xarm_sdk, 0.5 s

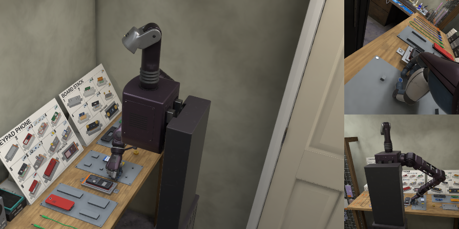R 229 -155 852, -17 0 -98, 0 100 0, 7, tips 14 25 90, 15 54 92, 5 37 62, -8 34 55, -18 33 50. Base. Camera -373 1086 2077, 25 -81 -53, -93 -34 9
arm.set_servo_cartesian([229.1, -155.5, 851.8, 179.9, -10.0, -179.8])
arm.set_gripper_position(77)
arm.move_thumb(14.2, 25.2, 90.5)
arm.move_index(14.8, 53.7, 92.0)
arm.move_middle(5.3, 36.6, 62.2)
arm.move_ring(-8.2, 33.8, 55.4)
arm.move_little(-17.9, 32.8, 50.3)
base.move(0.0, 0.0, 0.0)

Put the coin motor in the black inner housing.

arm.set_servo_cartesian([229.0, -155.5, 851.8, 179.9, -10.0, -179.8])
arm.set_gripper_position(0)
arm.move_thumb(15.2, 31.1, 90.5)
arm.move_index(16.2, 42.9, 91.2)
arm.move_middle(5.3, 36.6, 62.3)
arm.move_ring(-8.2, 33.9, 55.6)
arm.move_little(-17.7, 33.0, 50.6)
